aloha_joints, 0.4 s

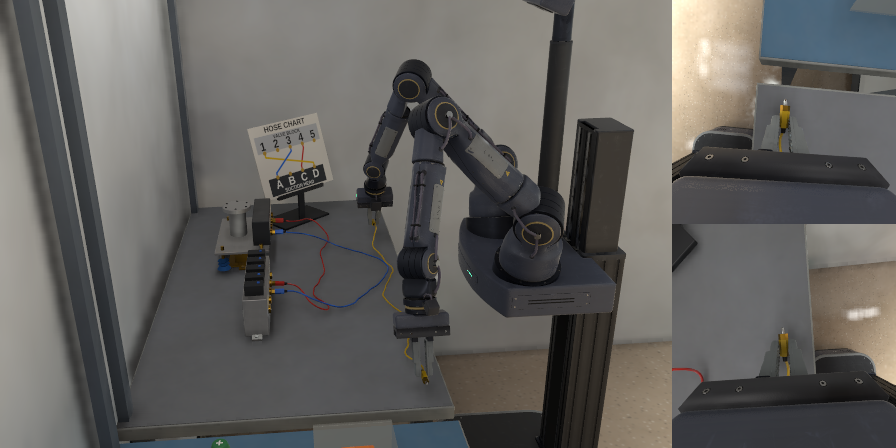R joints -19 46 -55 116 -2 17 71, 380 -408 897, 0 -34 -94, -100 -2 0, 12. L joints -19 50 -63 116 25 17 44, 365 437 897, -1 34 -94, 100 2 0, 12. Torso joints 582. Base. Camera 590 1620 1715, -4 -93 -38, -100 5 -3
[-0.337, 0.878, -1.102, 2.024, 0.432, 0.298, 0.774, 0.11, -0.337, 0.811, -0.960, 2.028, -0.030, 0.289, 1.234, 0.11, 0.582, 0.000, 0.000, 0.000]

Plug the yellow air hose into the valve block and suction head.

[-0.447, 0.842, -1.136, 2.013, 0.367, 0.344, 0.730, 0.00, -0.372, 0.723, -0.976, 1.983, -0.102, 0.366, 1.137, 0.00, 0.582, 0.000, 0.000, 0.000]
